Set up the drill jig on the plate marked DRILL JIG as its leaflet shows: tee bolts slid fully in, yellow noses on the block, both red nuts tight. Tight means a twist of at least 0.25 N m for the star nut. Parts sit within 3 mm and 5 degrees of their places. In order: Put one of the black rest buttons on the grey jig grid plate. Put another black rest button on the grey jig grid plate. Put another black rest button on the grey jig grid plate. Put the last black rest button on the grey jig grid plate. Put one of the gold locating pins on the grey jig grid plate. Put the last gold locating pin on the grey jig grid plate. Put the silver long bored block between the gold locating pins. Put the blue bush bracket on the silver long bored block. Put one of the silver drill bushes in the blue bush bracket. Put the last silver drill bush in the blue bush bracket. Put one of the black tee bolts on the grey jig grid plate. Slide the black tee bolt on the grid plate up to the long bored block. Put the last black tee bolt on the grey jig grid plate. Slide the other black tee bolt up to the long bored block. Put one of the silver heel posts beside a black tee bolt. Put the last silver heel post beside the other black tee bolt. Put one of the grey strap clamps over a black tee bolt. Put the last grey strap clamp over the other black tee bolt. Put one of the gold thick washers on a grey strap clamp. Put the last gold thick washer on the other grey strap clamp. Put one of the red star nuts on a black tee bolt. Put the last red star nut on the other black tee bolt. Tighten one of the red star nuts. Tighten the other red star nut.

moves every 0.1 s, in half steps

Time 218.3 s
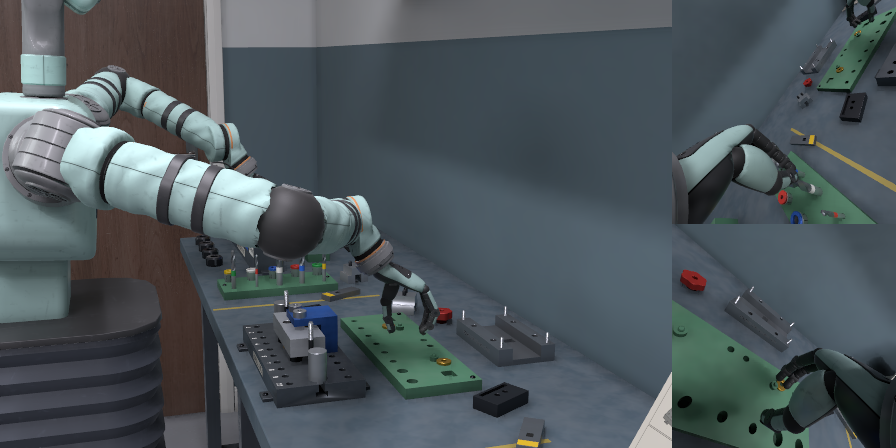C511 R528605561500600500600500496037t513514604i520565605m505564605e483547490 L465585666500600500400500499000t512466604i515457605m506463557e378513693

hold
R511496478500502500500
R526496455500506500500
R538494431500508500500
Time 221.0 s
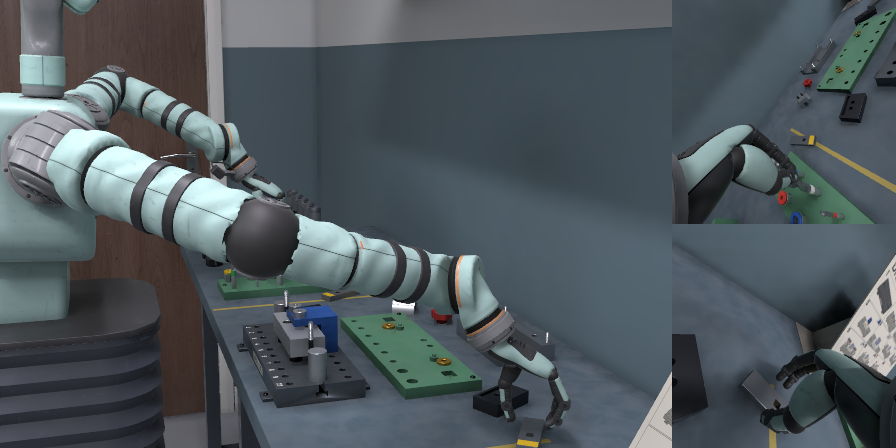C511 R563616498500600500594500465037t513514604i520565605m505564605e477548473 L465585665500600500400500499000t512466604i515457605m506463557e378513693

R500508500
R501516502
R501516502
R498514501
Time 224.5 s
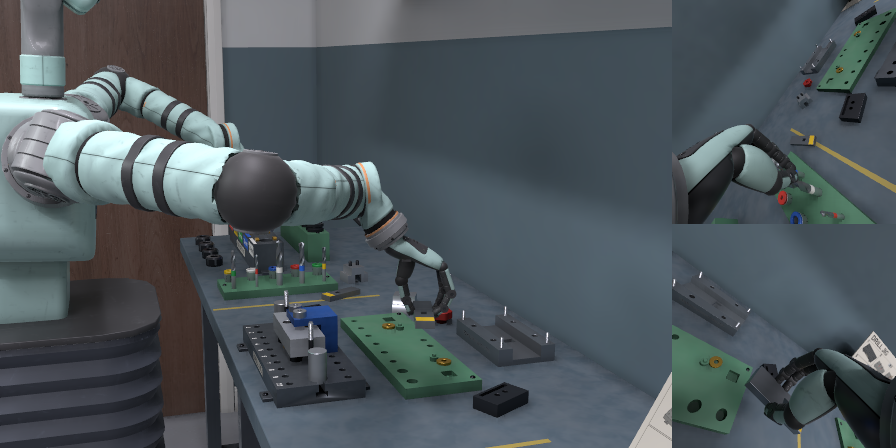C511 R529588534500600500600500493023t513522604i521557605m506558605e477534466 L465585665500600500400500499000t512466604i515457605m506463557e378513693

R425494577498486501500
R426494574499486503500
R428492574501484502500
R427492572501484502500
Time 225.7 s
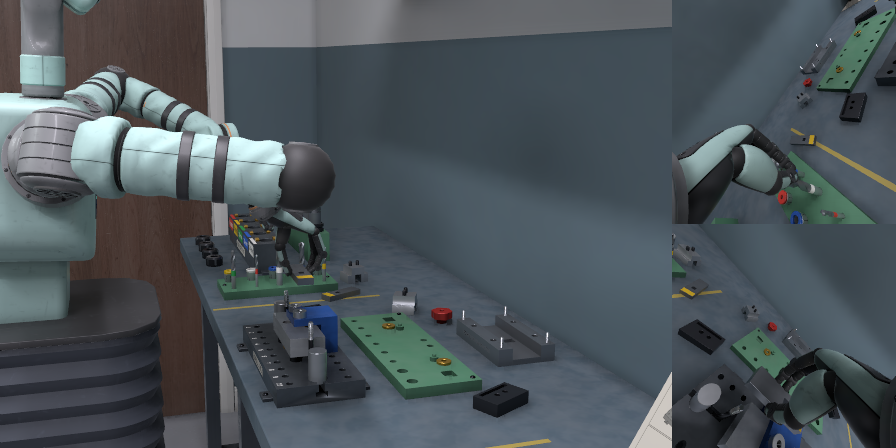C511 R482587584500600499597500524023t513522604i521557605m506558605e487536509 L465585666500600500400500499000t512466604i515457605m506463557e378513693

R459520535503492501500t503519494m499490496
R481526512
R494516501500498500500
R498504496500498500500
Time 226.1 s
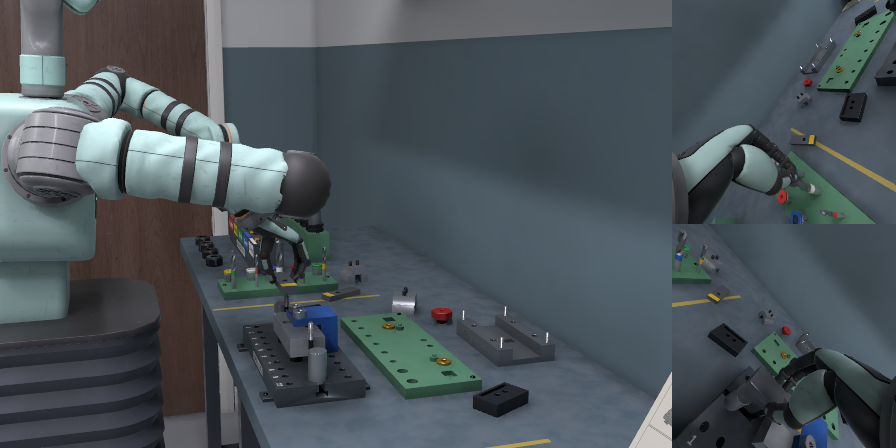C511 R476592589500600500596500528023t513522604i521557605m505557605e486540515 L465585666500600500400500499000t512466604i515457605m506463557e378513693

hold
hold
Lt500498499
hold
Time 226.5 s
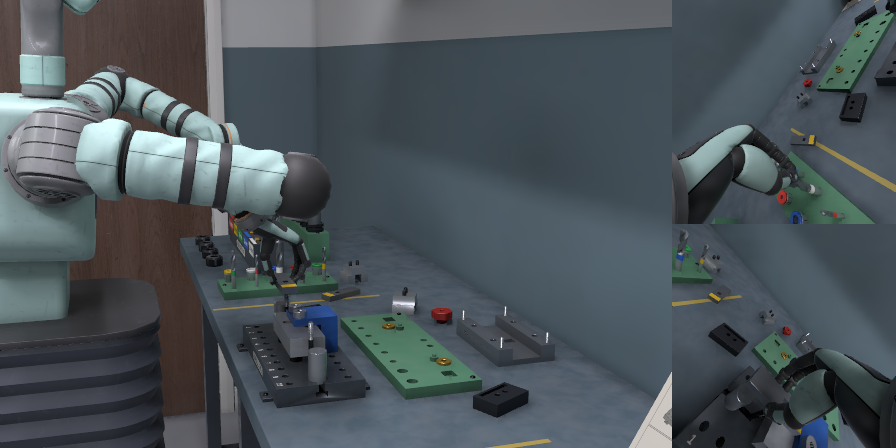C511 R476592589500600500596500528023t513522604i521557605m505557605e486540515 L465585666500600500400500499000t512466604i515457605m506463557e378513693

hold
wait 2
R498496496
R497496495499502498500
R497500495
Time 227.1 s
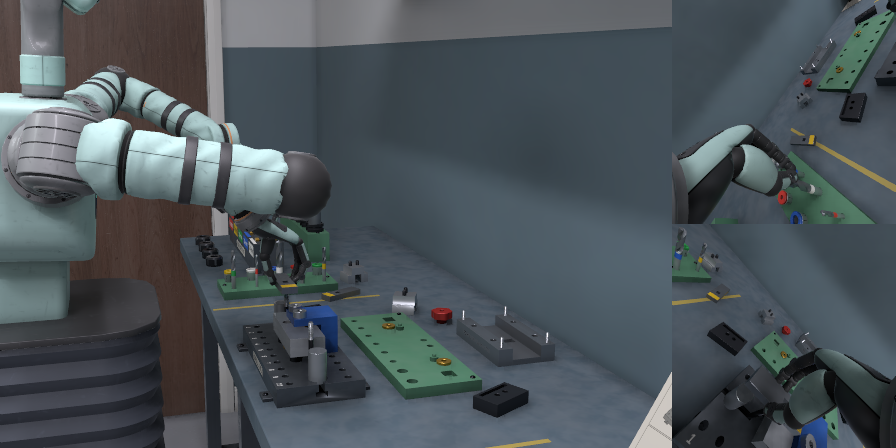C511 R476592589500600500596500527023t513522604i520557605m505557605e486540515 L465585666500600500400500499000t512466603i515457605m506463557e378513693

R498504496499500498500
R499506498
R499506498
R498504496 Lt501497499
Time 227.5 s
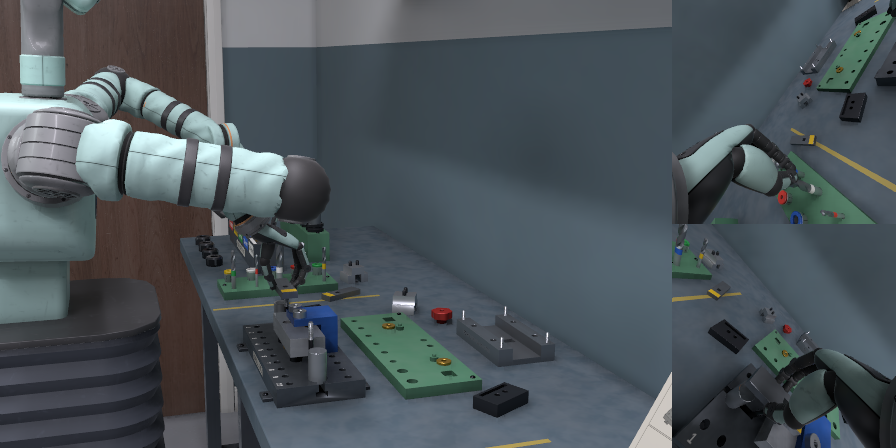C511 R476595589501600499596500528023t513522604i520557605m505557605e486541515 L465585666500600500400500499000t512466603i515457605m506463557e378513693

R498504496
R499506498
R499506498
R498506496
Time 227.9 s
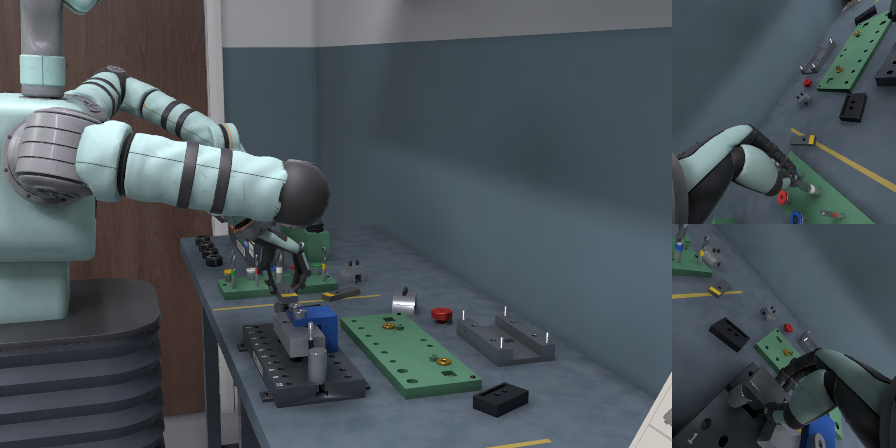C511 R477597589501600499596499528023t513522604i520557605m505557605e485543515 L465585666500600500400500499000t512466603i515457605m506463557e378513693

R498506496
R497506499
R497506499
R498506496
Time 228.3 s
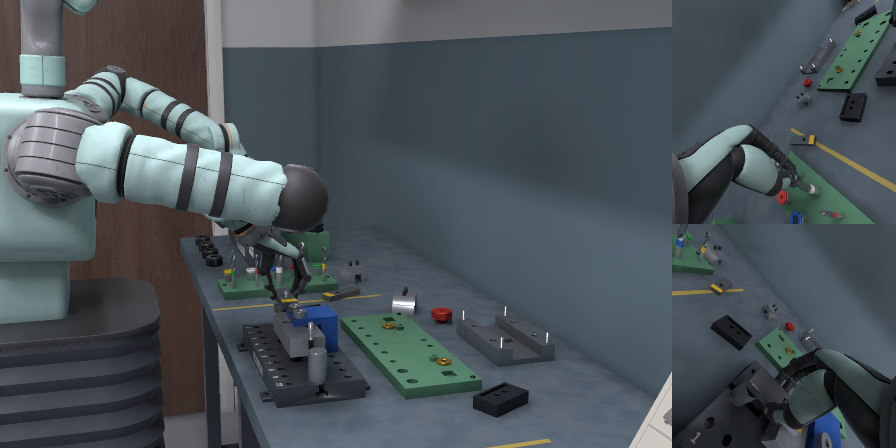C511 R476599589501600499596500528023t513522604i520557605m505557605e485544515 L465585666500600500400500499000t512466603i515457605m506463557e378513693

R498506496
R498506496t501519494
R499506498
R499502498
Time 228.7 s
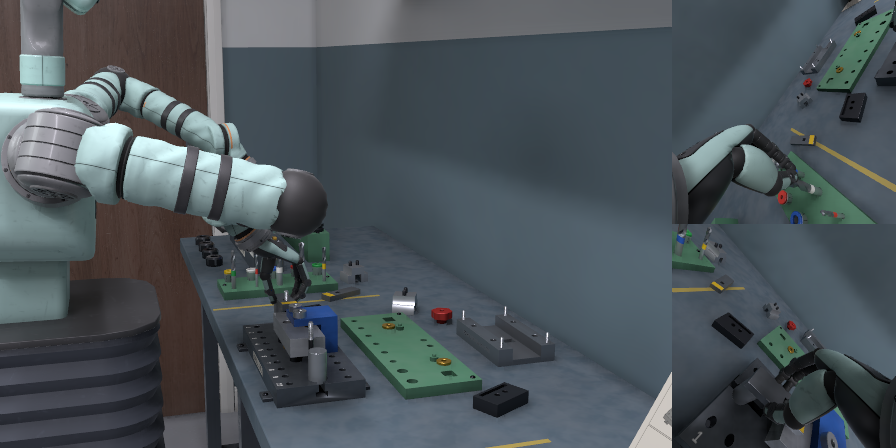C511 R477601589501600499596499528022t513522604i520557605m505557604e485546515 L465585666500600500400500499000t512466603i515457605m506463557e378513693

R498500496
hold
hold
R498496496507500501500
R497494495513498500500
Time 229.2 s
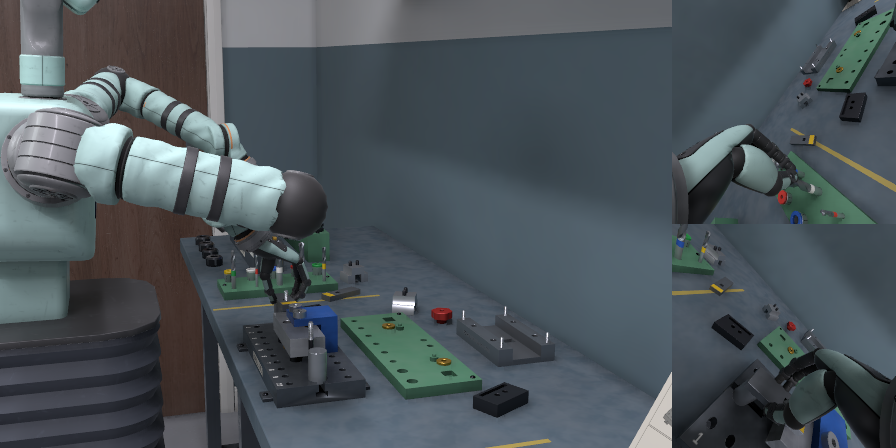C511 R476601589501600503596499528022t513522604i520557605m505557604e485546514 L465585666500600500400500499000t512466603i515457605m506463557e378513693

R497494495
R498496496503500501500
hold
hold
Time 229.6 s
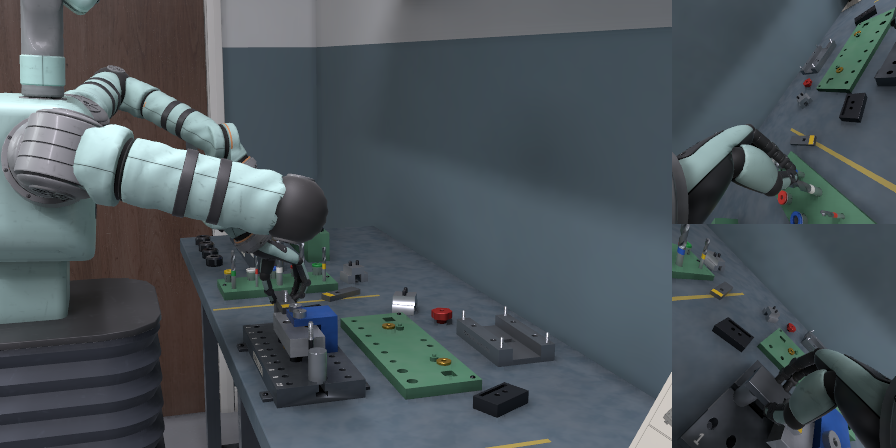C511 R476601589500600505596498528022t513522604i520557605m505557605e485547512 L465585666500600500400500499000t512466603i515457605m506463557e378513693

hold
R499494498496502500500
R500496500489502501500
R498500501
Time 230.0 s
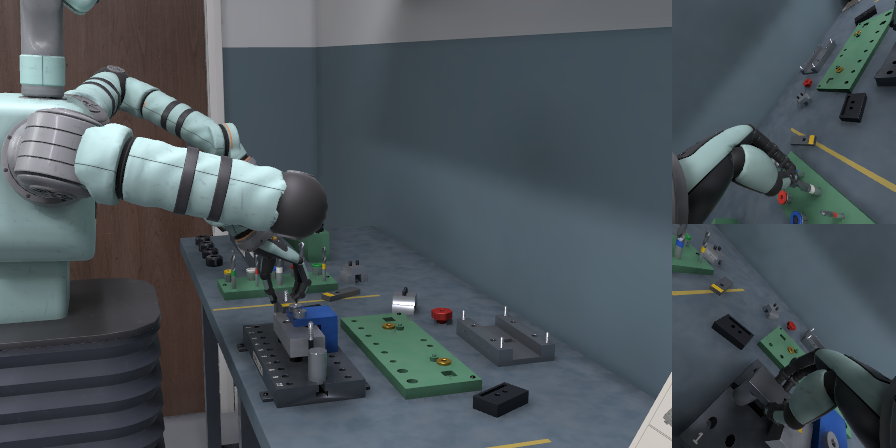C511 R476601589500600501596500527022t513522604i520557605m505557605e485546514 L465585666500600500400500499000t512466603i515457605m506463557e378513693

R497502499
hold
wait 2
R498498496t500510498i499495499m500495499
Rt500501500i500499500m500499500
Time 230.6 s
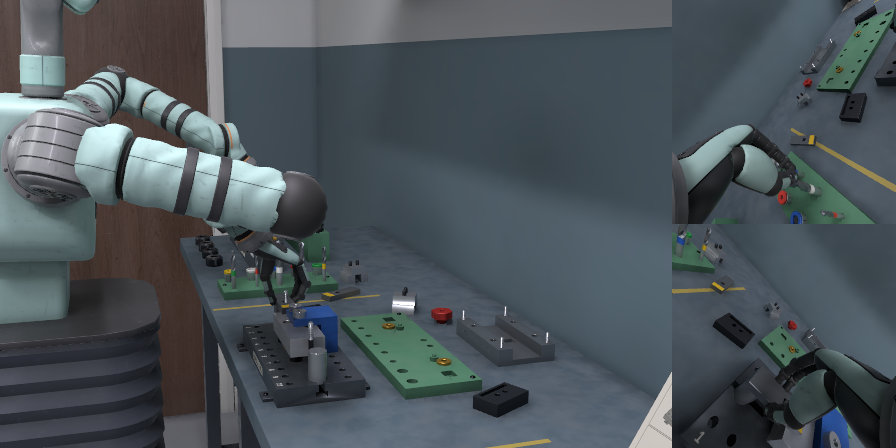C511 R476601589500600501596500527024t513521605i520557605m505558605e484547514 L465585666500600500400500499000t512466603i515457605m506463557e378513693

Rt500499500i500501500m500501500
Rt500499500i500502500m500502500
Rt500498500i500502500m500502500
Rt500498500i500503500m500503500
Rt500495500i500504500m500505500
Rt500496500m500503500
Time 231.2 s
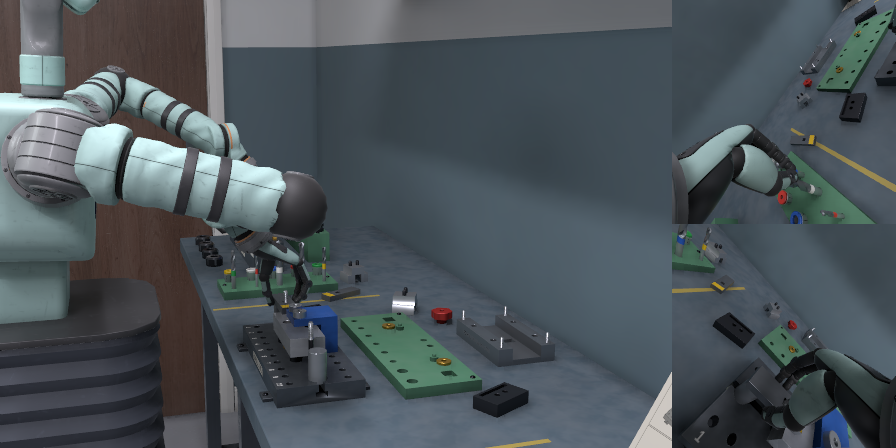C511 R476601589500600500596500527033t513517605i521562606m505563605e484547514 L465585666500600500400500499000t512466603i515457605m506463557e378513693

hold
R499490498t500499500
R499472498
R503452494500496500500
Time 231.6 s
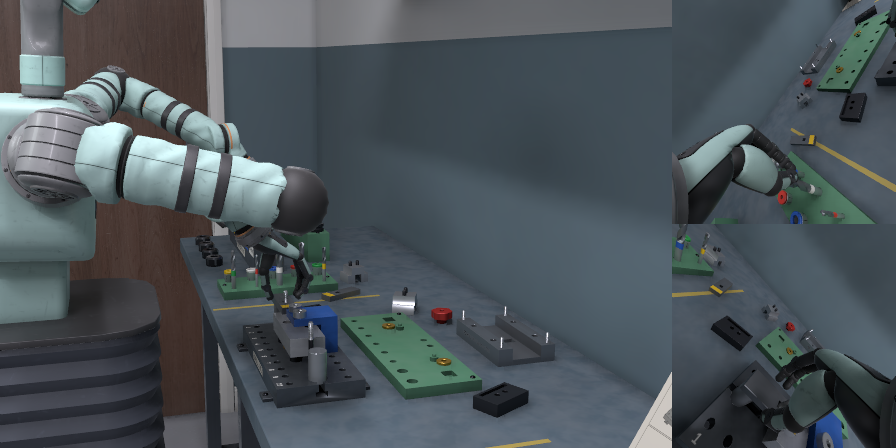C511 R477597589500600500596500528036t513515605i520563606m505563605e485545514 L465585666500600500400500499000t512466603i515457605m506463557e378513693

R518436482500478500500
R536436465500460500500
R555454449498446501500
R568470440500440500500
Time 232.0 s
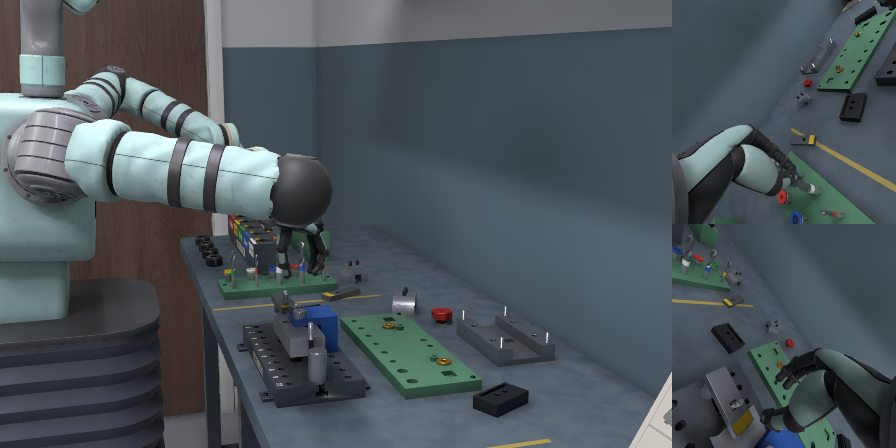C511 R486586581499600499582501558036t513515605i520563606m505563605e486539498 L465585666500600500400500499000t512466603i515457605m506463557e378513693

R568478440502442499500
R562480445500450500500
R545484461500466500500
R528490476502480499500
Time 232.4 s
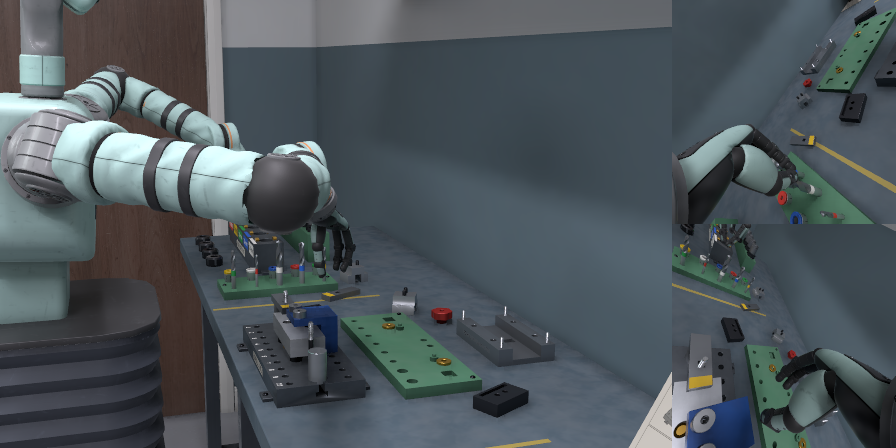C511 R498583571500600500559500581036t513515605i520563606m505563605e482536478 L465585665500600500400500499000t512466603i515457605m506463557e378513693

R514494488
R503496496500498500500
hold
hold
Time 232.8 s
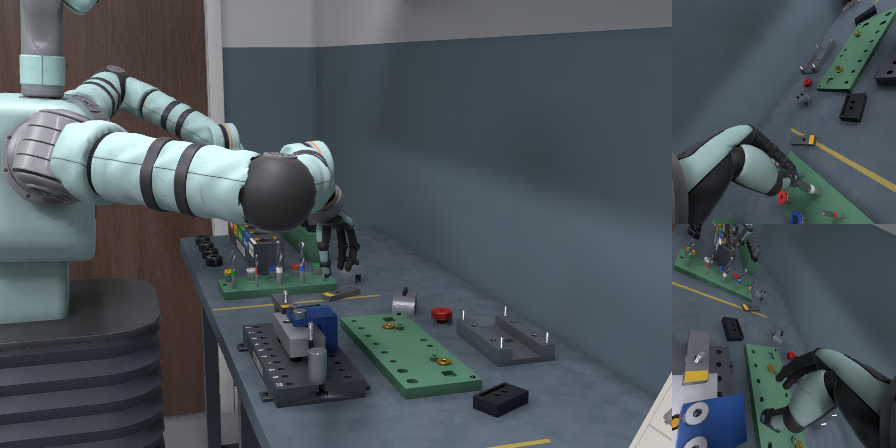C511 R500583570500600500557500582036t513515605i520563606m505563605e481536476 L465585666500600500400500499000t512466603i515457605m506463557e378513693

B501501502
B502503509
B504506521
R498498501 B507510534
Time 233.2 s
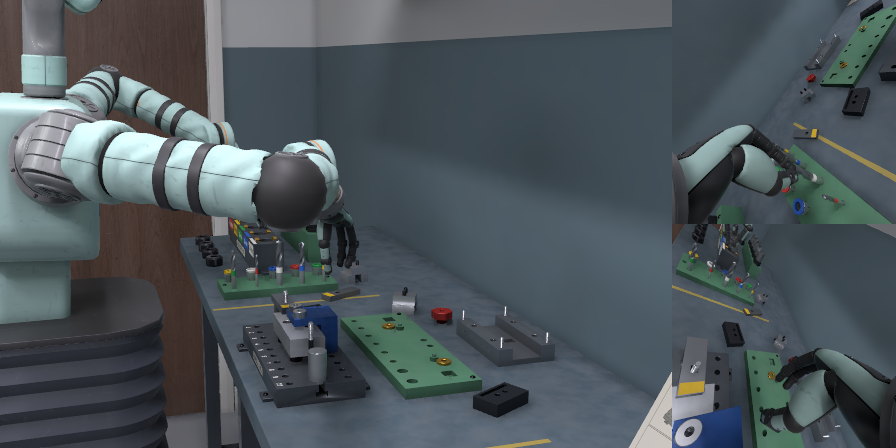C511 R500582577500600501553500585036t513515605i520563606m505563605e485536481 L461584671500600500400500494000t512466603i515457605m506463557e375513694

B509514546
B511518556
B513521564
B514522569
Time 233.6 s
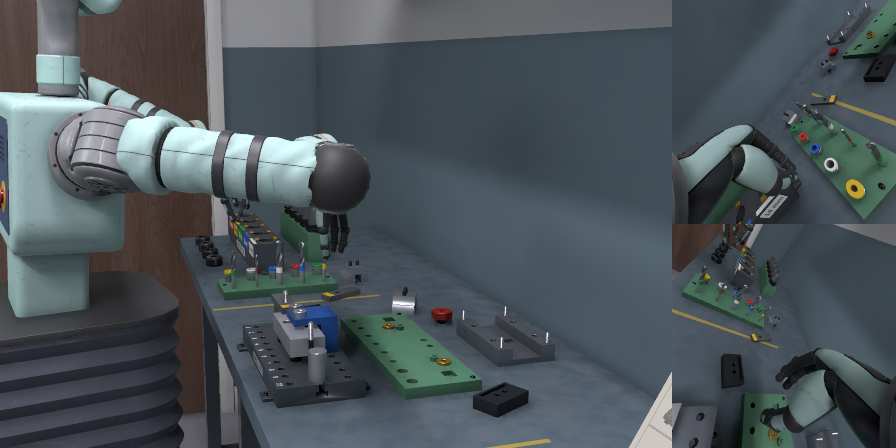C511 R497583607500600500537500593036t513515605i520563606m505563605e498536507 L442585692500600500403500477000t512466603i515457605m506463557e354513699

B514523572
B514523574
B513522571
B512521566
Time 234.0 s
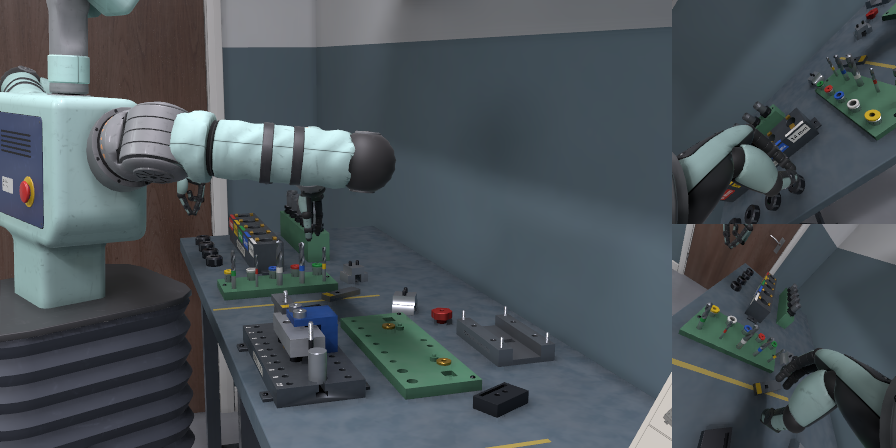C511 R486583642500600500516500599036t513515605i520563606m505563605e510536545 L413585713500600500410500456000t512466603i515457605m506463557e326513700

B511519559
B510515551
B508512539
B506508527
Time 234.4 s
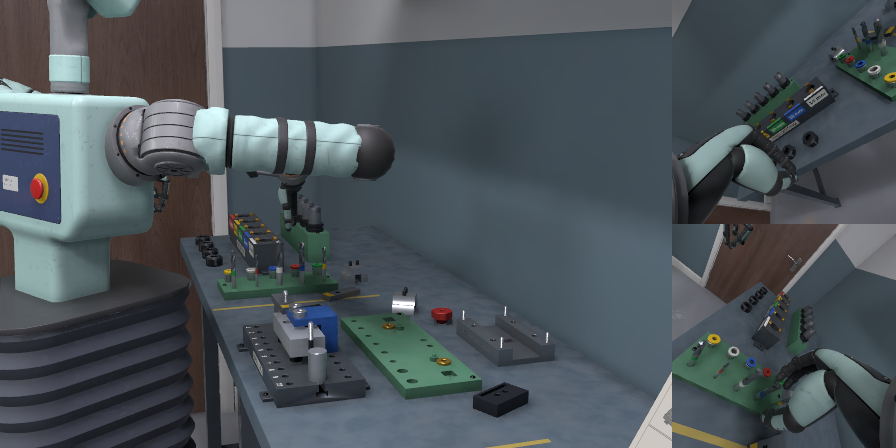C511 R475583663500600500502500600036t513515605i520563606m505563605e512536573 L393585723500600500417500443000t512466603i515457605m506463557e307513697

B503504514
hold
hold
hold
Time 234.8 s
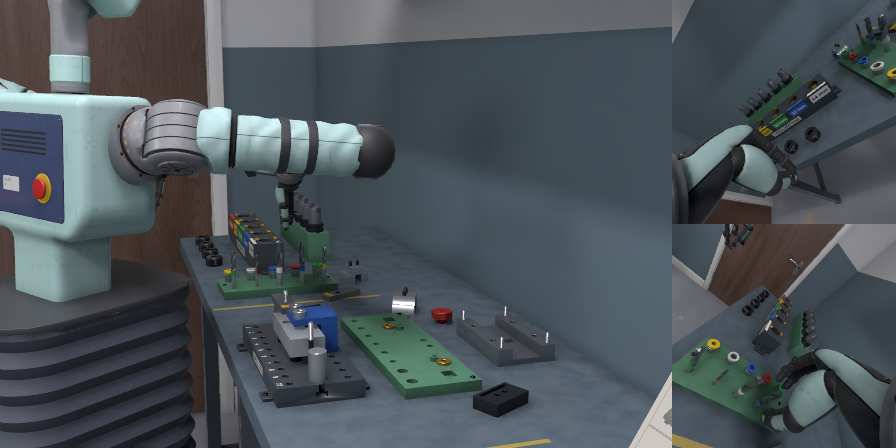C511 R474583665500600500500500600036t513515605i520563606m505563605e512536577 L391584723500600500418500442000t512466603i515457605m506463557e304513697

hold
hold
hold
hold
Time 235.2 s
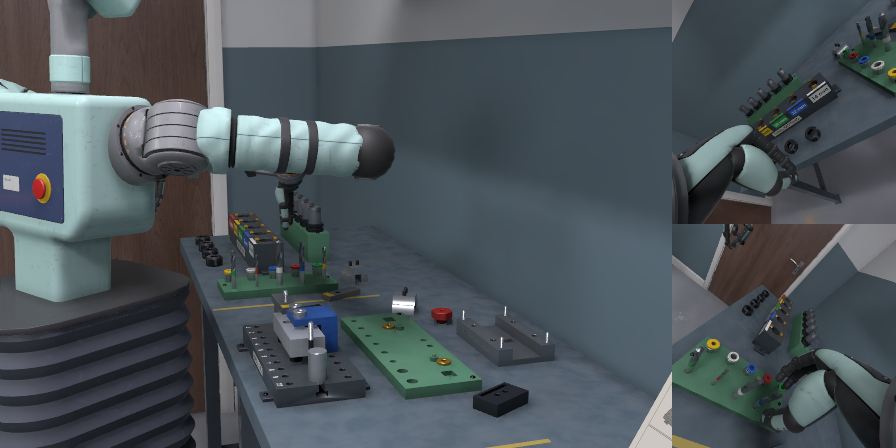C511 R474583665500600500500500600036t513515605i520563606m505563605e512536578 L391585724500600500418500442000t512466603i515457605m506463557e304513697

hold
R518506495500492500500
R537518494500482500500
R555528494500470500500
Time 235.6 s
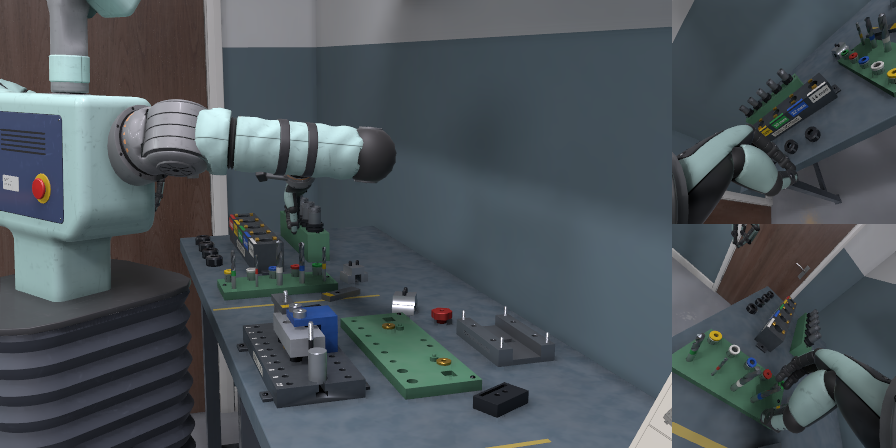C511 R479586665500600500490500600036t513515605i520563606m505563605e513537575 L391585724500600500418500442000t512466603i515457605m506463557e304513697

R569534494500460500500
R578540493500454500500
R580544493502450499500
R569552494502450499500
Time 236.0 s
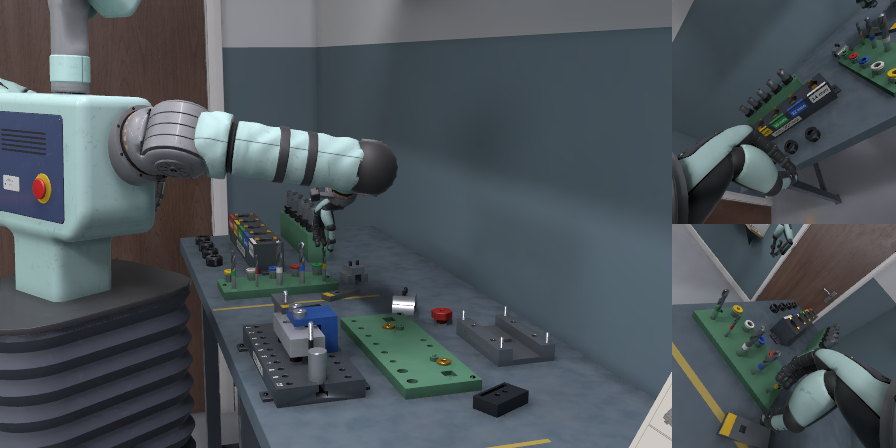C511 R496596664499600500456500590036t513515605i520563606m505563605e513541571 L391585724500600500418500442000t512466603i515457605m506463557e304513697

R554564495502452499500
R529572496502462499500
R507570496501476497500
R499554498
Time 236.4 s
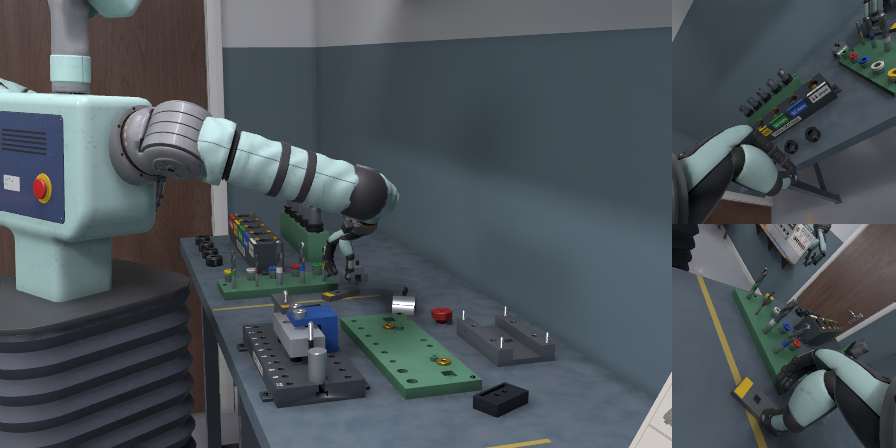C511 R502611663499600500436499577036t513515605i520563606m505563605e509552576 L391585724500600500418500442000t512466603i515457605m506463557e304513697

R499536498499498498500
R498518496
hold
hold
hold
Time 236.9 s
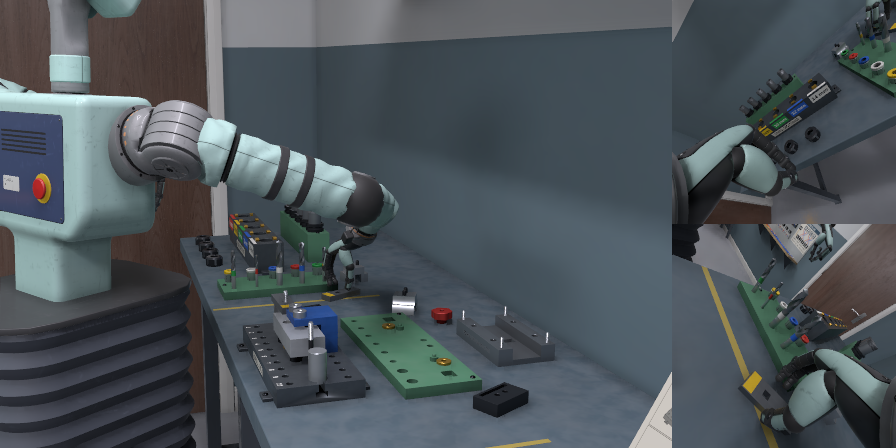C511 R502615663500600500436500577036t513515605i520563606m505563605e508555577 L391585724500600500418500442000t512466603i515457605m506463557e304513697

R497496495502500499500
R495498491
R495508491
R497516495
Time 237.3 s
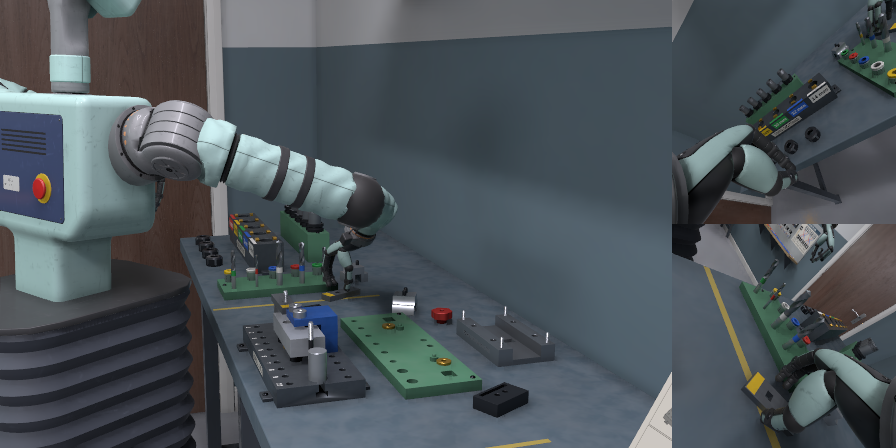C511 R501616662500600500436500577036t513515605i520563606m505563605e508556575 L391585724500600500418500442000t512466603i515457605m506463557e304513697

R499516498
R500514500
R499506498
hold
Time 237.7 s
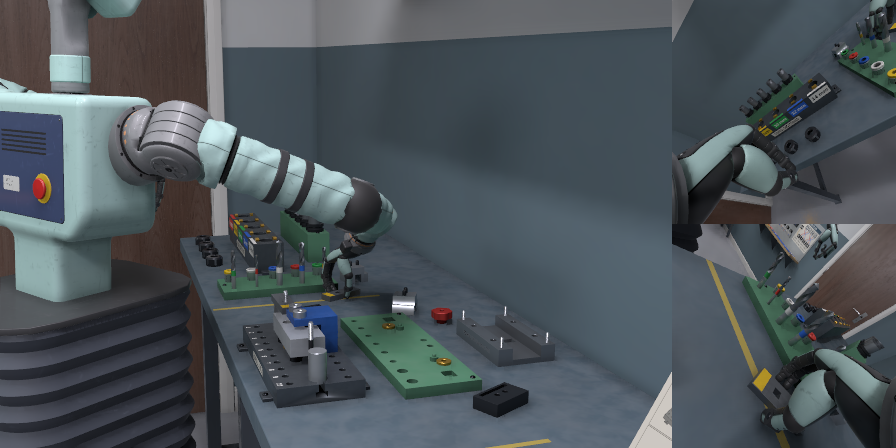C511 R501620662500600500436500576036t513515605i520563606m505563605e507558576 L391585724500600500418500442000t512466603i515457605m506463557e304513697

hold
hold
Rt500506500i500494500m500495500
hold
R499498498i500494500m500495500
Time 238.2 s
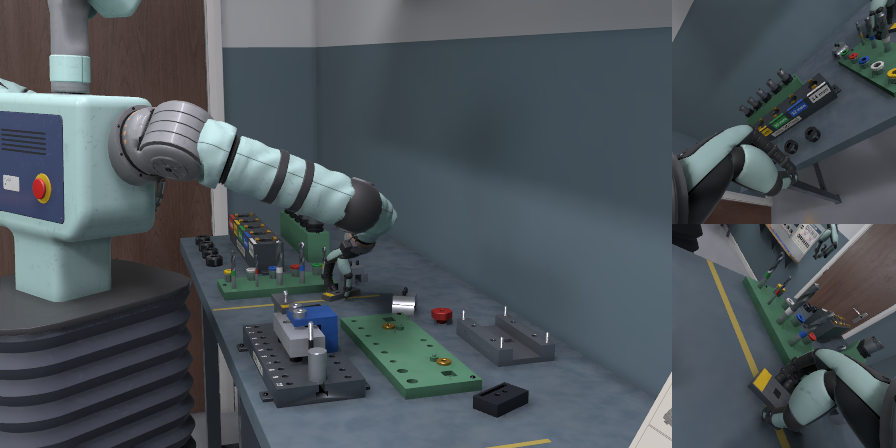C511 R501620662500600500436500577028t513519605i521560606m505560605e507558576 L391585724500600500418500442000t512466603i515457605m506463557e304513697

Rt500505500i499500500m500495500
Rt500501500i499498500m500499500
Rt501508498i499494499m500497499
Rt501516495i499490497m500493497
Rt502520493i499489496m500491496
Ri499490497
Rt502520494i499489497m499490497
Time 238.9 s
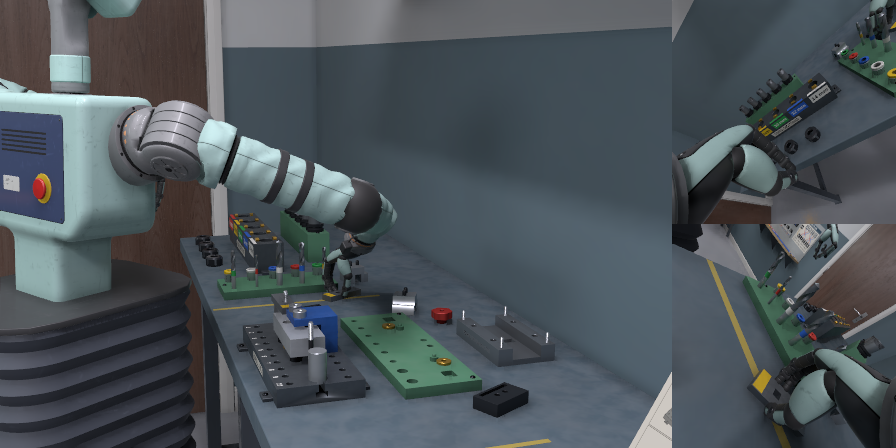C511 R501620662500600500436500577023t513522604i520557605m506558605e507558576 L391585724500600500418500442000t512466603i515457605m506463557e304513697

R499492498
R499474498500502500500
R495452498500508500500
R476430501500518500500
